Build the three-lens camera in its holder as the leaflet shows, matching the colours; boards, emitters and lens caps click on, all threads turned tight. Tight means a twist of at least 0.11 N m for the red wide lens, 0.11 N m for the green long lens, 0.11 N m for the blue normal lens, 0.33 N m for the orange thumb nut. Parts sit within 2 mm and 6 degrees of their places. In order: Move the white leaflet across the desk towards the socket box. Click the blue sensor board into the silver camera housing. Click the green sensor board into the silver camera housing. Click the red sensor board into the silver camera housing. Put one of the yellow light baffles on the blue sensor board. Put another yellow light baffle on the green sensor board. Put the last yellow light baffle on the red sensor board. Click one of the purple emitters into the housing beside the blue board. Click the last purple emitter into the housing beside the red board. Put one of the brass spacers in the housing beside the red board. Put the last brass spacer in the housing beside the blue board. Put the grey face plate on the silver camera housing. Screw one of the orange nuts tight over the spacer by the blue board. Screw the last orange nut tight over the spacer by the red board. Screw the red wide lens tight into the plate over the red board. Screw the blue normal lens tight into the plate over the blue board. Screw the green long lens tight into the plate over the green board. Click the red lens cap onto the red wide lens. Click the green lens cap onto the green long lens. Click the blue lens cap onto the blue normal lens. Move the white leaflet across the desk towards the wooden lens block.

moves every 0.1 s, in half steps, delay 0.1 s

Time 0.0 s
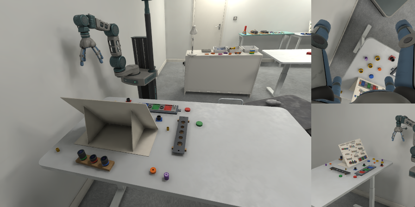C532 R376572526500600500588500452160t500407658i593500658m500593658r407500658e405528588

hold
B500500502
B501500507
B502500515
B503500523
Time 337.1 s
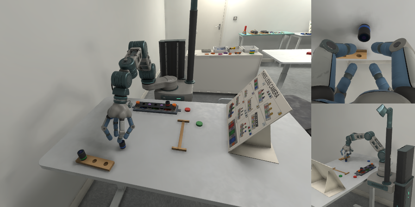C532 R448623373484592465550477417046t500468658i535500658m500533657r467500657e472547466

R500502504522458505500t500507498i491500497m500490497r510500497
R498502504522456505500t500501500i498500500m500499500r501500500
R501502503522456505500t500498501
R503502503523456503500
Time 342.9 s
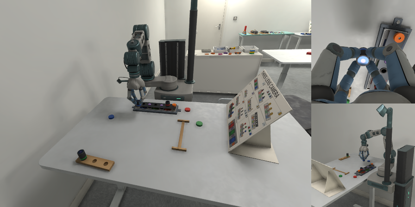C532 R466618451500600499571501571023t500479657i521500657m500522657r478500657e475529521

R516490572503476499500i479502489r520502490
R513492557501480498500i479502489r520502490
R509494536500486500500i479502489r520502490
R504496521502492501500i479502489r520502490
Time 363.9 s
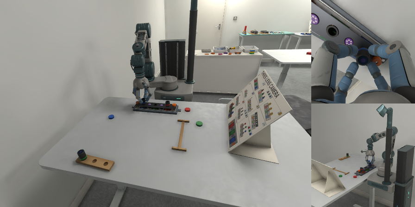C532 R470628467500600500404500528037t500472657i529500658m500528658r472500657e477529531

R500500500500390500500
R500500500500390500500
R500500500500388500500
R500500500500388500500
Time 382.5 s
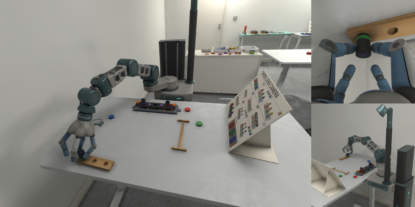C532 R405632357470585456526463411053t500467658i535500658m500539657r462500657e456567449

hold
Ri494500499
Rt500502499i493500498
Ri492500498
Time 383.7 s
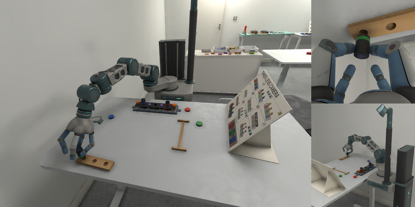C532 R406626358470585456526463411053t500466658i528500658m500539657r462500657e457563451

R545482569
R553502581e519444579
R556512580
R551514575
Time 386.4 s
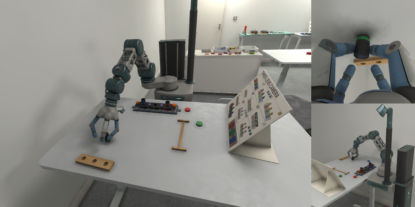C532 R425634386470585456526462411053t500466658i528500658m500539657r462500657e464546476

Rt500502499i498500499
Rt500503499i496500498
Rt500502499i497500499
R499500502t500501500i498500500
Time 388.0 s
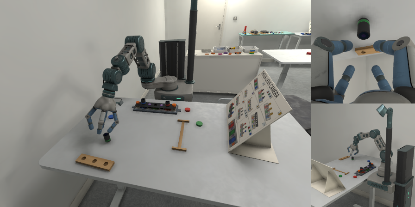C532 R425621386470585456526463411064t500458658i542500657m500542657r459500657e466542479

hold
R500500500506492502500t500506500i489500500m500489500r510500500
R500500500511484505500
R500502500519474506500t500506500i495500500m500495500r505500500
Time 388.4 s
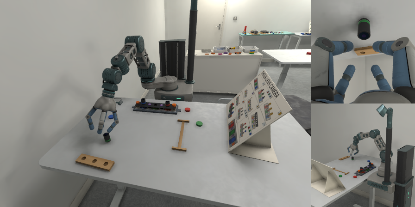C532 R425621386471585457530465411056t500462658i537500658m500537658r463500657e466542479

R501502503525464508500t500506500i496500500m500497500r504500500
R501502503527458507500t500503499i496500499m500496499r504500499
R501500503527456507500t500507497i487500496m500487496r512500496e491516481
R502502501526454506500t500504499i496500499m500496499r504500499
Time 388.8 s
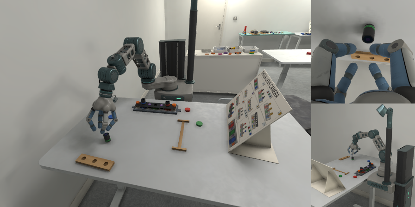C532 R425621387477591466554483418044t500468657i530500657m500530657r470500657e465543475

R501502503524452504500t500507498i491500497m500492497r509500497
R499502502525452502500t500498501i506500502m500506502r494500502
R500502500525452502500
R501504503523450501500t500496502
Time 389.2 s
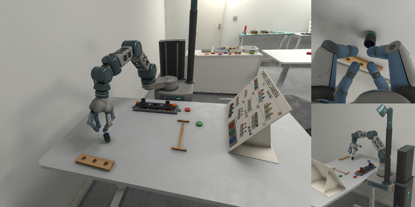C532 R425622388484596476580498441035t500472656i526500656m500526656r474500656e462547470

R501504503522450500500
R499502502520450498500
R502502501519450495500
R502502501519452495500
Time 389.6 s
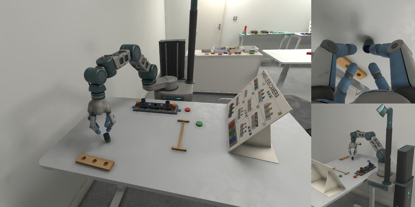C532 R426622388492599488597505475042t500469658i531500657m500531657r469500657e460551463

R501502503518456494500
R502504501513464495500
R499502502509472495500
R499500502506480496500
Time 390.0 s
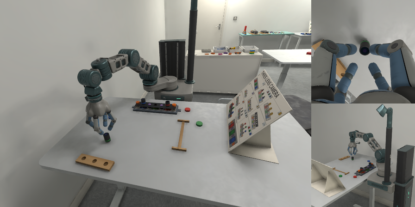C532 R426623389498600497600502505042t500469658i531500657m500531657r469500657e459555456

R500500500503488497500
hold
hold
hold
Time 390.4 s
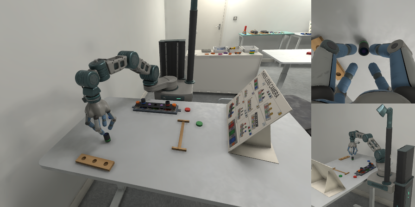C532 R426623389500600500599500513042t500469658i531500657m500531657r469500657e458557454

R502516501
R504534500
R504544500
R502544501
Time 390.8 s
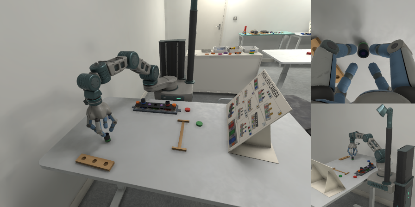C532 R427628389500600500599500513042t500469658i531500657m500531657r469500657e457558455

R502534501e494514500
R500522500
hold
R500502500
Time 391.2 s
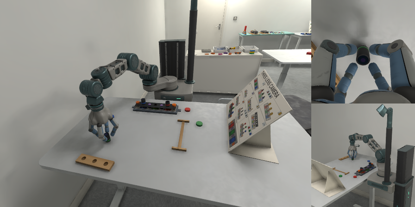C532 R427634389500600500599500513042t500469658i531500657m500531657r469500657e457560455

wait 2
Rt500506500i495500500m500495500r505500500
Rt500502500i498500500m500499500r501500500
Rt500506498i491500497m500491497r509500497
Rt500505500i495500500m500496500r504500500
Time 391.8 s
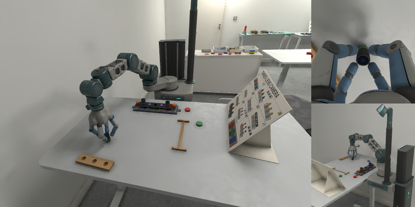C532 R427634389500600499599500513037t500473658i528500657m500528657r471500657e457560455

Rr503500501
Rt500503501i498500502m500499502r501500502
Rt500503500i497500501m500497501r503500501
Rt500500499i497500500m500496500r505500500
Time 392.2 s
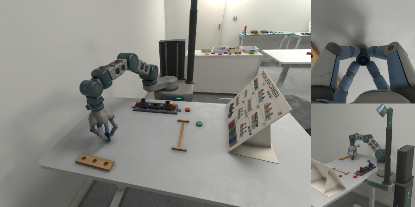C532 R427634389500600499599500513028t500477658i523500657m500524657r475500657e457560455

Rt500506497i492500496m500492496r508500496
Rt500512494i483500491m500484491r515500492
R500498500t500511495i484500492m500485492
R500480500
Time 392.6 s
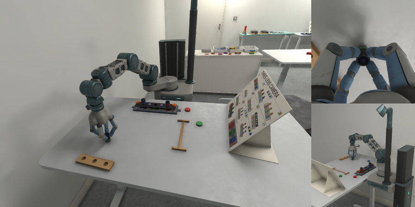C532 R427634389500600500599500513024t500479657i521500657m500522657r478500657e457560455

R505464504500498500500t500509496
R522458524500488500500
R544462551502476501500t500510496i484500492m500485493r514500493
R559470570500468500500t500512495i482500490m500483491r517500491
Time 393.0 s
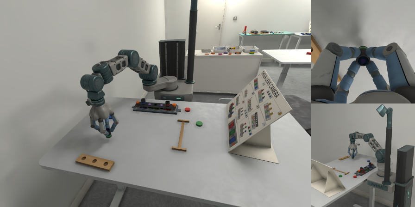C532 R430628393500600500598500519024t500479657i521500657m500522657r478500657e458556457

R569480579500464500500t500513494i480500489m500480490r519500490
R572486582500462500500i479500488m500479489r520500489
R571486584503462499500t500513494r520500490
R571484584503462499500
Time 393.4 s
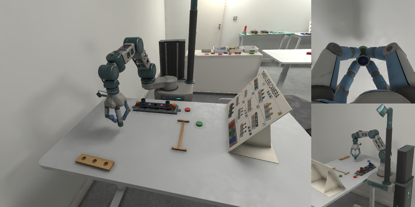C532 R446623412499600499588501547024t500479657i521500657m500522657r478500657e466541480

R572484582501462498500
R574486583501462498500
R572486582503462499500
R573486580503462499500
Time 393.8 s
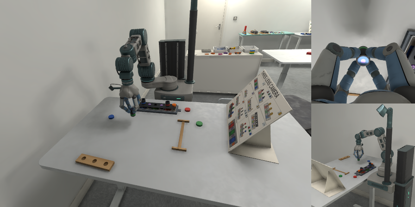C532 R460620427499600499574501567024t500479657i521500657m500522657r478500657e471534494

R572484582503462499500
R572484582503462499500
R572486582501462498500
R570488577501464498500
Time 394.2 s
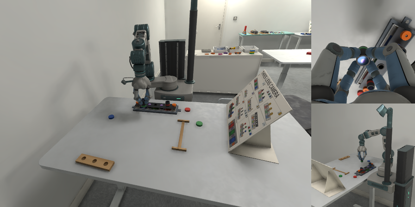C532 R475617445499600499553501585024t500479657i521500657m500522657r478500657e476530512

R563486572503466499500
R551488558503472499500
R542492546503478497500
R528494531503486497500
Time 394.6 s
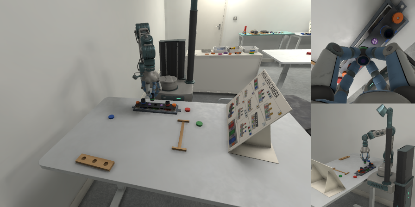C532 R487615459499600499532501595024t500479657i521500657m500522657r478500657e475529527

R518496518503492499500
R508498508500496500500e506498507
hold
hold
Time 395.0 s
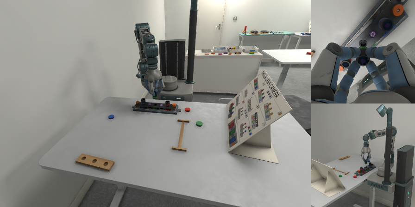C532 R490614463500600499527501596024t500479657i521500657m500522657r478500657e475529531

R501500498501500498500
hold
hold
R500508500500494500500
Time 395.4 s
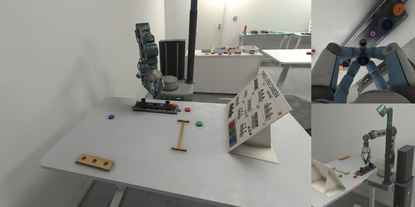C532 R490614463500600500526500596024t500479657i521500657m500522657r478500657e475529530

R500516500500488500500
R500526500500484500500
R499532497500480500500
R499532497500480500500
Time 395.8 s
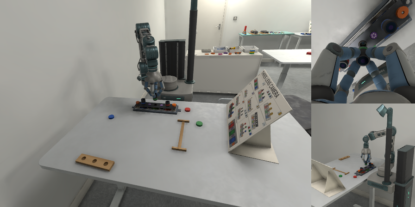C532 R490619462500600500515500599024t500479657i521500657m500522657r478500657e475529528

R500528500500482500500
R500524500500488500500
R500520500
R500514500
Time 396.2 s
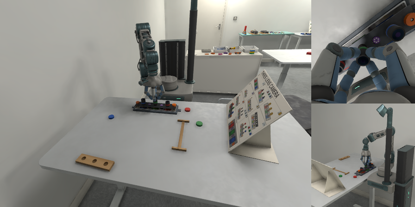C532 R490625462500600500506500600024t500479657i521500657m500522657r478500657e476529526

R500510500
hold
hold
R500502500500522500500
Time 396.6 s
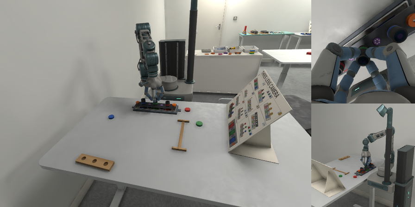C532 R490626462500600500506500600023t500479657i521500657m500522657r478500657e476529525

R500502500500550500500
R500502500500578500500
R500502500500596500500
R500502500500606500500
